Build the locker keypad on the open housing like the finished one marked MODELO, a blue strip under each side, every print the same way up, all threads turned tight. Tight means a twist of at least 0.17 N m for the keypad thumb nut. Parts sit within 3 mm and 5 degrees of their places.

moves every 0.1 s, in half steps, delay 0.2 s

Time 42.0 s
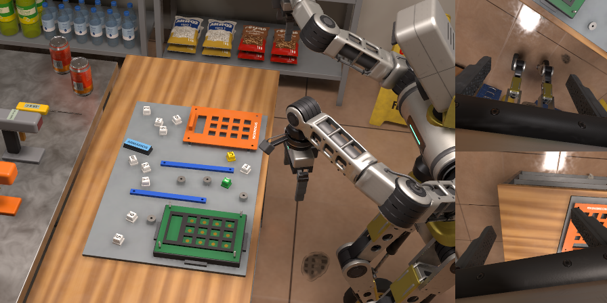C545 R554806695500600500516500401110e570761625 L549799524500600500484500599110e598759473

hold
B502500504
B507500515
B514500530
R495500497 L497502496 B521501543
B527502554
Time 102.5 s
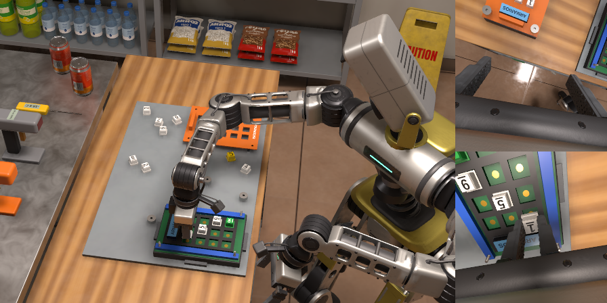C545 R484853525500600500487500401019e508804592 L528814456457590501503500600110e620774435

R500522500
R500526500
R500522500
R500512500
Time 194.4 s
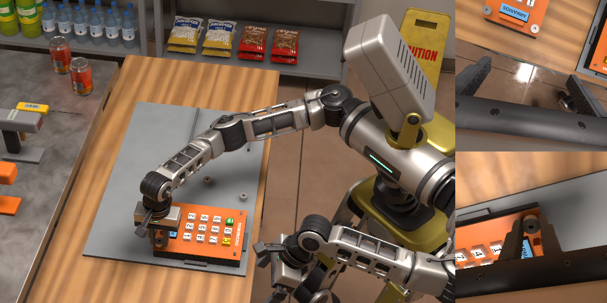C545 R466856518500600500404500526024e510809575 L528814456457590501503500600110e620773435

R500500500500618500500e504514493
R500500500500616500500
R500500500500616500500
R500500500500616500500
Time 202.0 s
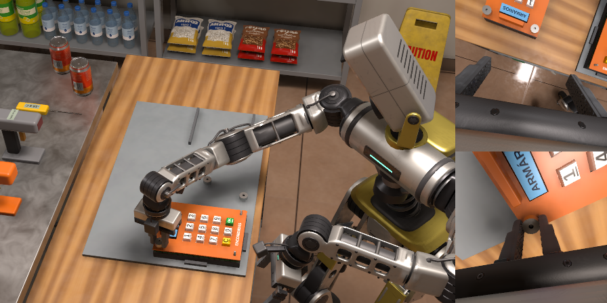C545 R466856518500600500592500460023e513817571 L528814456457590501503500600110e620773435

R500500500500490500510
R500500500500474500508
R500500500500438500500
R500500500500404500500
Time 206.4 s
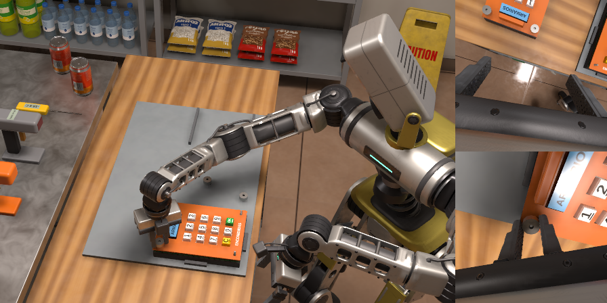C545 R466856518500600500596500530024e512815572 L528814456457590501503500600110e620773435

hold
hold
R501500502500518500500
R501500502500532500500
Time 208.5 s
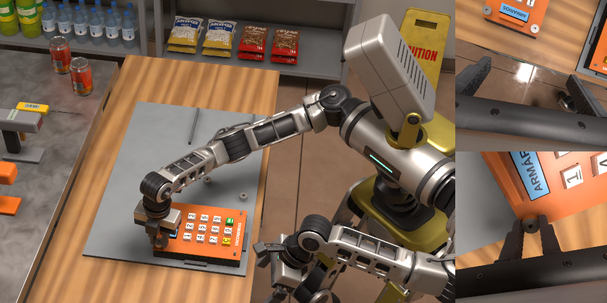C545 R466856518500600500594500467023e513816571 L528814456457590501503500600110e620773435

R500500500500502500510
R500500500500502500508
hold
hold
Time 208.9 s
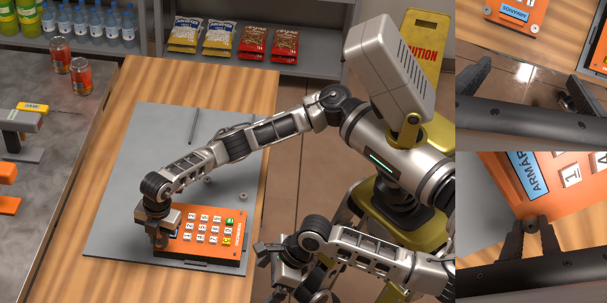C545 R466856518500600500594500465024e513816571 L528814456457590501503500600110e620773435

R500498500
R501482502500498500500
R503466503500492500500
R511470509500472500500
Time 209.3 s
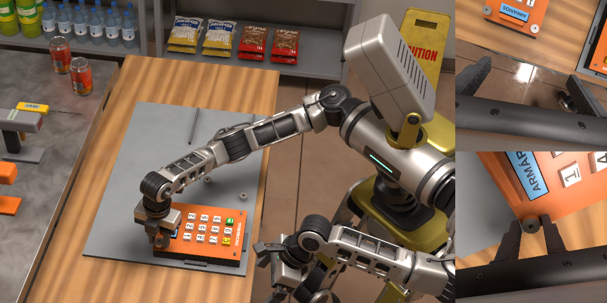C545 R466856518500600500593500464031e513816571 L528814456457590501503500600110e620773435

R520482519502450499500e497508526
R530494531502428499500e495512545
R537498535502410499508e488490570
R541500540502402501500e481464585
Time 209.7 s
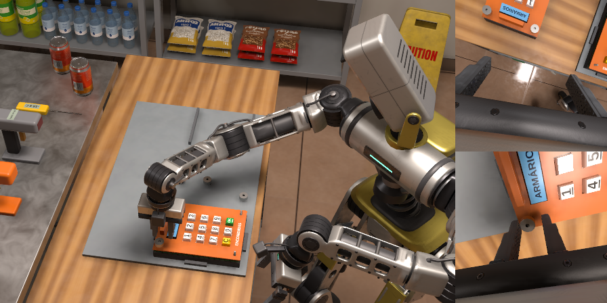C545 R470850521500600501600500492031e512816574 L528814456457590501503500600110e620773435

R543500539502400501500e488466579
R543502539504400499500
R542500537502400499500
R540500538502400501500
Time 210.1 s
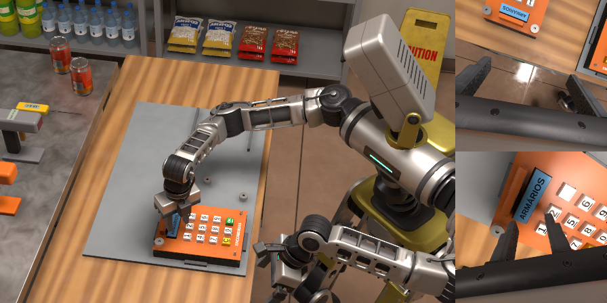C545 R479850530497600502578501562039e509811591 L528814456457590501503500600110e620773435

R540500538501402502500
R540500538501402502500
R542500537501400502500
R542500536501400502500
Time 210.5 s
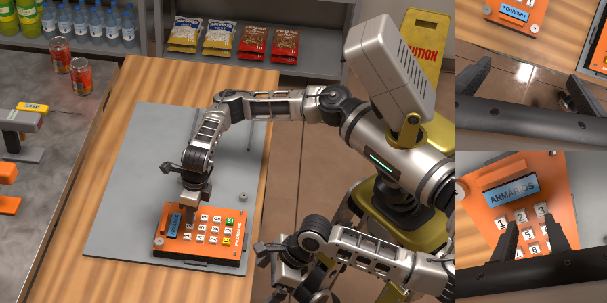C545 R488850538495600500514500599039e511810604 L528814456457590501503500600110e620773435

R542500536500400500500
R542500537498400501500
R542500537498400501500
R542500537498400501500
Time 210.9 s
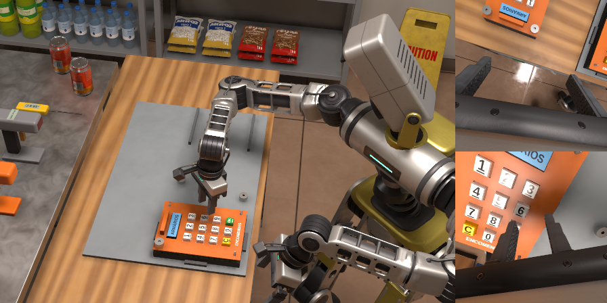C545 R498850546495600496441500581039e514808616 L528814456457590501503500600110e620773435

R542500536496400501500
R544500537496400501500
R544500537498400501500
R544500537498400499500
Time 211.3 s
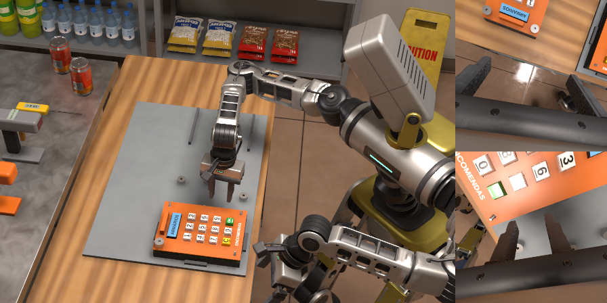C545 R507850554498600491402500517039e520804629 L528814456457590501503500600110e620773435

R545500539498400499500
R542500537498404499500
R537502535499412498500
R528510525499434498500
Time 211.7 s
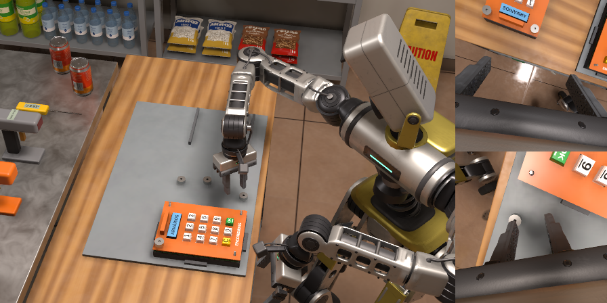C545 R517850563506599491417500445039e526798638 L528814456457590501503500600110e620773435

R517516516499460498500
R509514508500480500500
R503504503500494500500
R500500500
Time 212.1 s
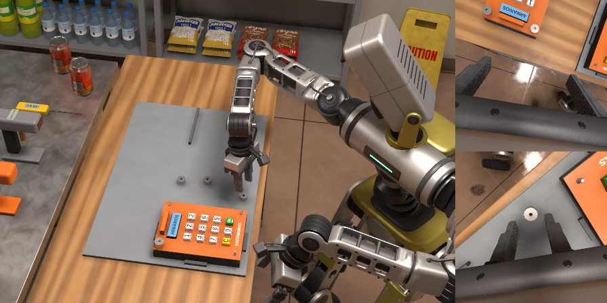C545 R523852568510599493447500415039e530795642 L528814456457590501503500600110e620773435

hold
R498502501500496500500
R500508500500478500500
R500516500500462500500
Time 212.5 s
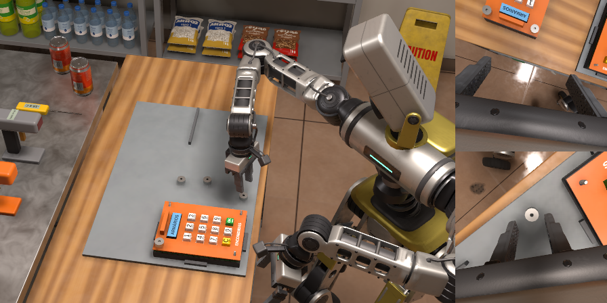C545 R523853568510599494449500414039e530795642 L528814456457590501503500600110e620773435

R500528500500458500500
R500538500500462500500
R500540500500476500500
R500538500
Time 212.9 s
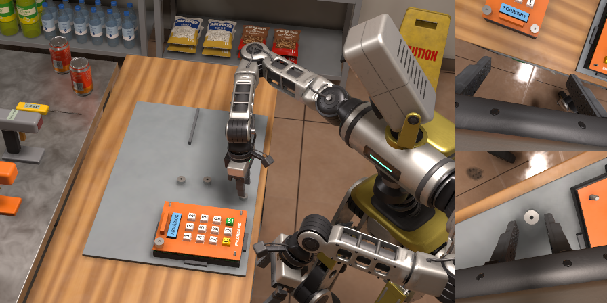C545 R523857568512599497474500404039e529797641 L528814456457590501503500600110e620773435

R500528500500498500500
R500516500500500500461
hold
R500502500
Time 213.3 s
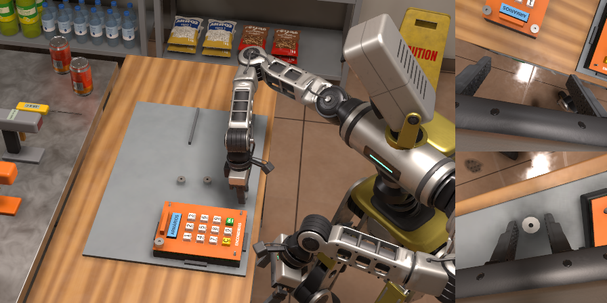C545 R523865568512599498481500402035e528799640 L528814456457590501503500600110e620773435

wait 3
R496480499500498500500
R484454494500494500500
R456426486501482502500
R427412478500470500500
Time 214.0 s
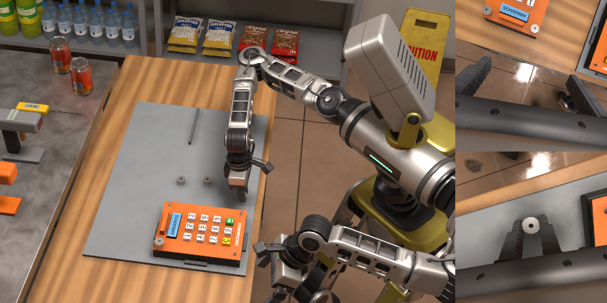C545 R522863568512599498481500402023e528799640 L528814456457590501503500600110e620773435

R401428469500460500500
R385458463500454500500e450524423
R380482461501452502500e452518416
R378496461501450502500
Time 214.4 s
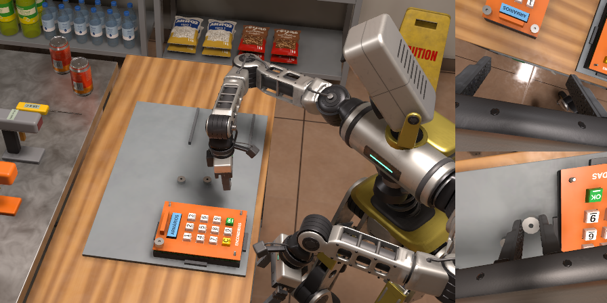C545 R507847563512599500502499400023e522802632 L528814456457590501502500600110e620773435

R383504464501452502500e464500415
R392510467501456502500e472488421
R420518476501468504500
R450524486501480504500
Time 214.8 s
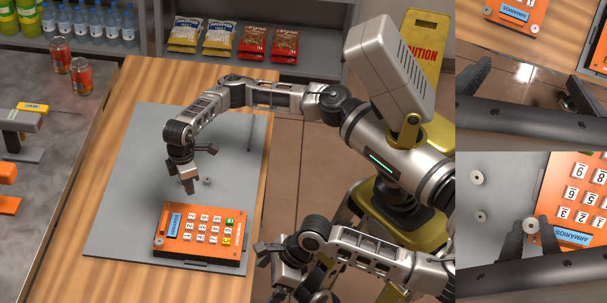C545 R481844555513599504538499408023e512805613 L528814456457590501502500600110e620773435

R475518495
R491508498501498502500
hold
hold
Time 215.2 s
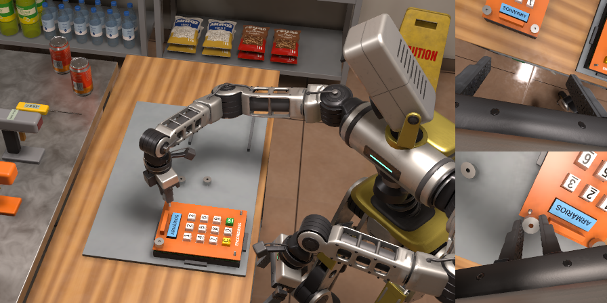C545 R469848551510599506553500415023e509804603 L528814456457590501503500600110e620773435

R506506505
R511510507
R511514507
R507514504
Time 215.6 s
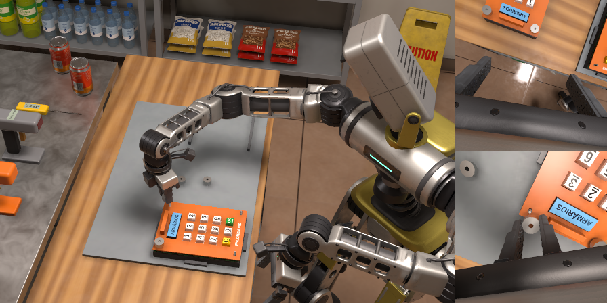C545 R469849552510599507554500416023e509804603 L528814456457590501503500600110e620773435

R503516503
R501516502
R500516500
R499514498
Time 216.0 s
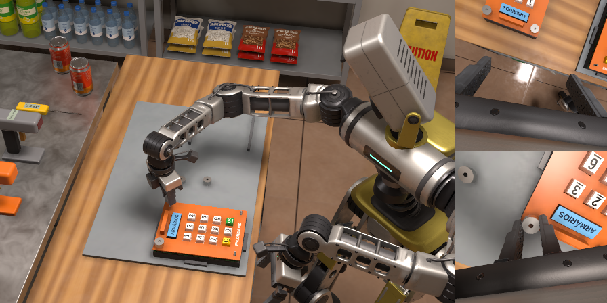C545 R471852553510599507553500415023e510805605 L528814456457590501503500600110e620773435

R499508498
R500502500
hold
hold
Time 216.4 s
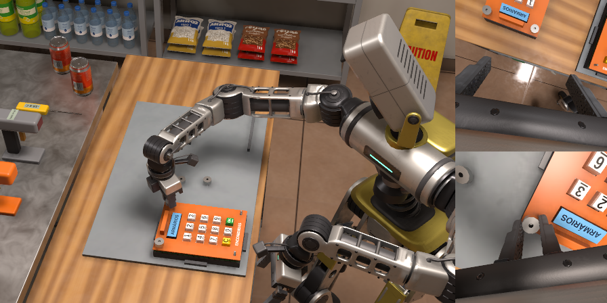C545 R471855553510599507553500415023e510806605 L528814456457590501503500600110e620773435

R500502500500500500511
hold
hold
hold
R500500500497496503500
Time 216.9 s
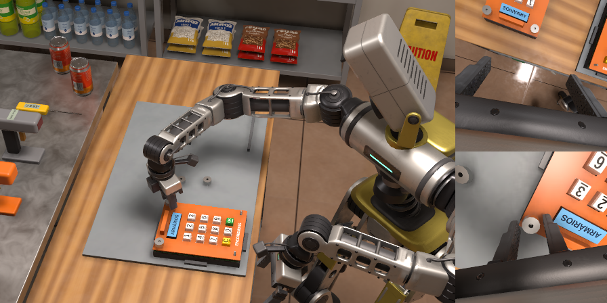C545 R471855553510599507553500416034e510806605 L528814456457590501503500600110e620773435

R500500500494490508500
R500500500491486511500
R500500500491484513500
R500500500493488511500
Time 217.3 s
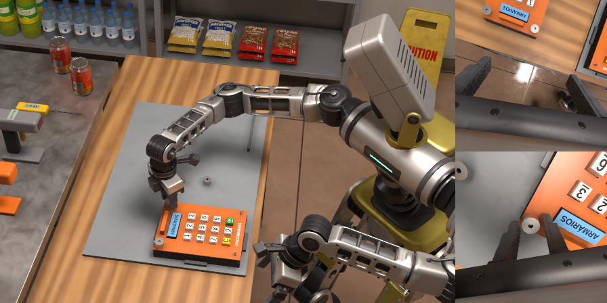C545 R471855553506600504558500418034e511806607 L528814456457590501503500600110e620773435

hold
hold
hold
R500500500500510500483
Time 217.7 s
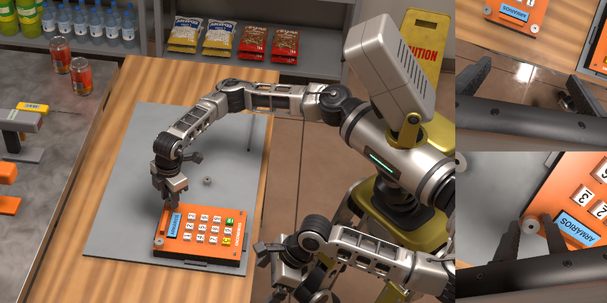C545 R471855553500600500563500423034e512806612 L528814456457590501503500600110e620773435

R500500500500526500500
R500500500500562500500
R500500500500596500500
R500500500500610500500
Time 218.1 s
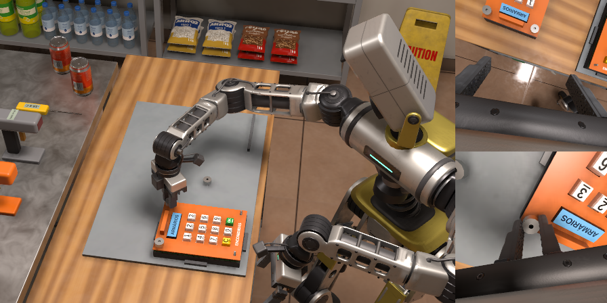C545 R471855553500600500550500414023e512806612 L528814456457590501503500600110e620773435

R500500500500614500500
R500500500500616500500
R500500500500616500500
R500500500500616500500
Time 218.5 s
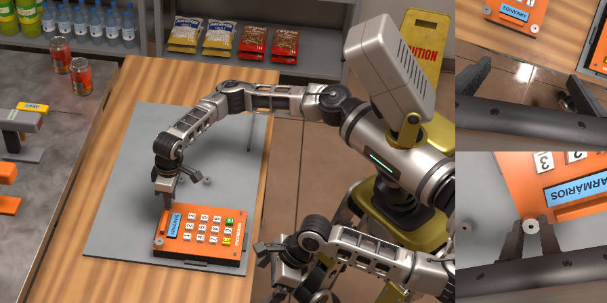C545 R471855553500600500469500405023e512807611 L528814456457590501503500600110e620773435

R500500500500616500500
R500500500500614500500
R500500500500614500500
R500500500500616500500
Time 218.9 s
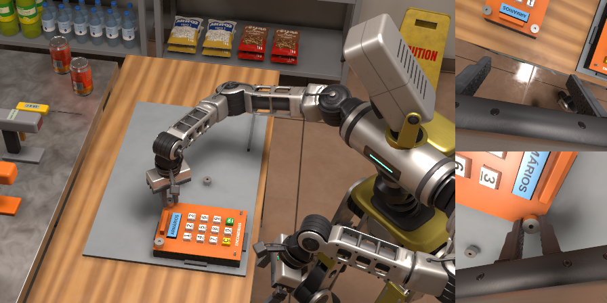C545 R471855553500600500407500463023e512809611 L528814456457590501503500600110e620773435

R500500500500616500500
R500500500500614500500
R500500500500614500500
R500500500500616500500
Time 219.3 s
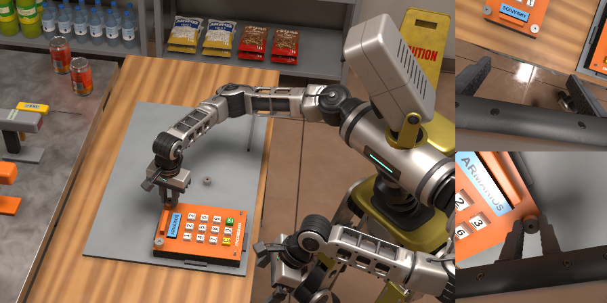C545 R471855553500600500412500548023e513810611 L528814456457590501503500600110e620773435

R500500500500616500500
R500500500500616500500
R500500500500614500500
R500500500500614500500
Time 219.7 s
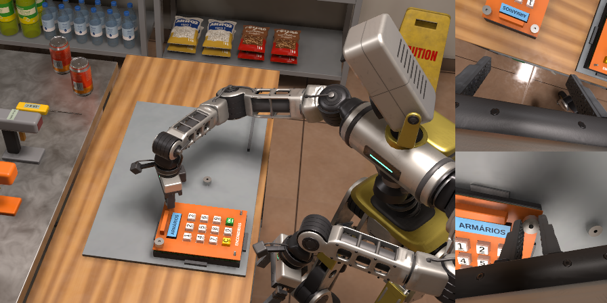C545 R471855553500600500481500598023e513812610 L528814456457590501503500600110e620773435

R500500500500616500500
R500500500500616500500
R500500500500614500500
R500500500500614500500
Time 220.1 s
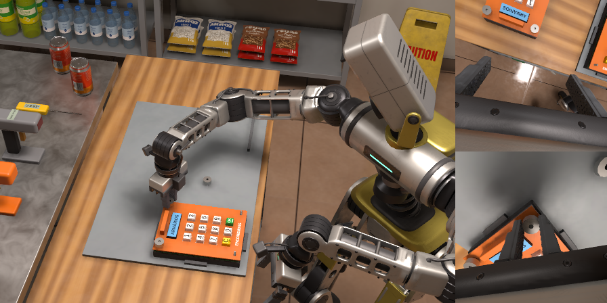C545 R471855553500600500563500577023e513813610 L528814456457590501503500600110e620773435

R500500500500614500500
R500500500500602500500
R500500500500584500500
R500500500500548500500
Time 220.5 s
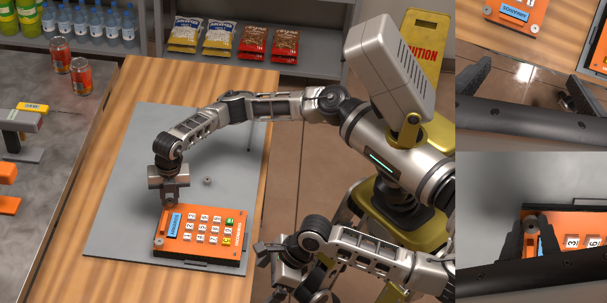C545 R471855553500600500600500503023e514815609 L528814456457590501503500600110e620773435

R500500500500516500500
hold
hold
R500500500500490500510
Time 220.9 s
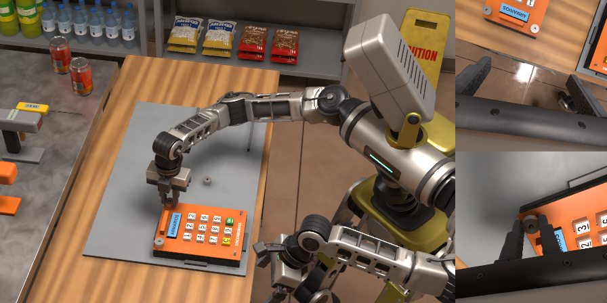C545 R471855553500600500596500473023e514816609 L528814456457590501503500600110e620773435

R500500500500474500508
R500500500500438500500
R500500500500402500500
R500500500500388500500
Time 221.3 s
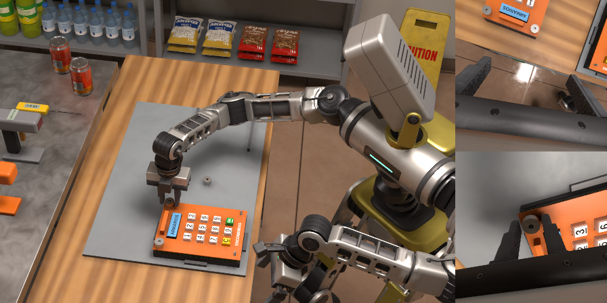C545 R471855553500600500599500488031e514816609 L528814456457590501503500600110e620773435

R499500498500386500500
R500500500500384500500
R501500502500384500500
R500500500500384500500
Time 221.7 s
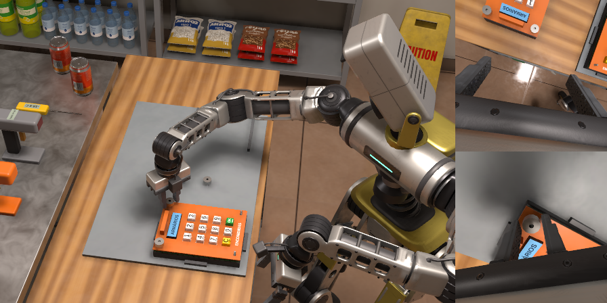C545 R471855553500600500575500566031e513814609 L528814456457590501503500600110e620773435

R499500498500384500500
R500500500500384500500
R500500500498384501500
R500500500498384501500
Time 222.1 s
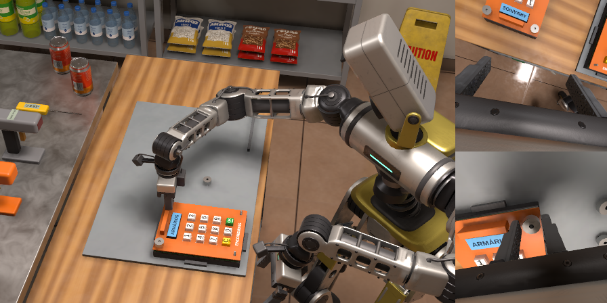C545 R471855553500600500496500600031e513812610 L528814456457590501503500600110e620773435

R500500500500384500500
R500500500500386500500
R500500500500386500500
R500500500500384500500
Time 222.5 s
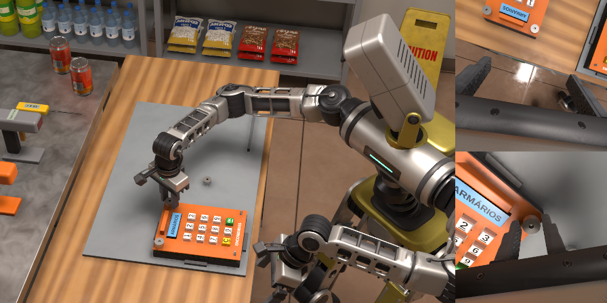C545 R471855553500600500420500560031e513810611 L528814456457590501503500600110e620773435

R500500500500384500500
R498500501500384500500
R500500500500384500500
R500500500500384500500
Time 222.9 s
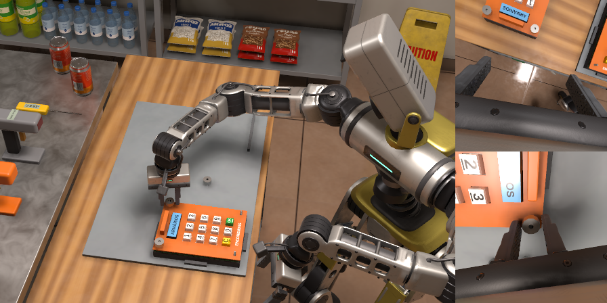C545 R471855553500600500403500477031e512809611 L528814456457590501503500600110e620773435

R500500500500384500500
R500498500500384500500
R500498500500384500500
R500500500500384500500
